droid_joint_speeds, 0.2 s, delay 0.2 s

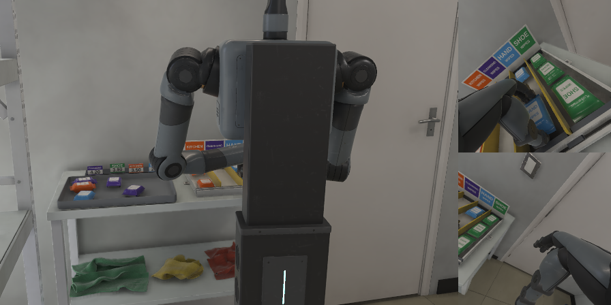R joints 9 -3 14 143 3 -115 -10, 424 -315 252, 0 0 -100, 100 0 0, 96, tips 17 -13 122, 29 106 123, 6 107 125, -18 107 121. L joints 16 18 -62 104 -14 -85 76, 458 -11 25, -1 0 -100, -99 -14 1, 67, tips 17 -4 124, 27 -89 125, 6 -88 125, -13 -40 66. Torso joints 759. Base. Camera -1057 233 511, 97 -10 -24, -10 -99 2

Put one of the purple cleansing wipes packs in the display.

[0.00, 0.00, 0.00, 0.00, 0.00, 0.00, 0.00, 0.00, 0.000, 0.000, 0.000, 0.000, 0.000, 0.000, 0.000, 0.000, 0.000, 0.000, 0.000, 0.000, 0.06, 0.09, 0.06, 0.32, 0.11, -0.27, -0.09, 0.25, 0.000, -0.007, 0.001, 0.000, 0.000, 0.000, 0.000, 0.000, 0.000, 0.000, 0.000, 0.000, -0.001, 0.000, 0.000, 0.00]
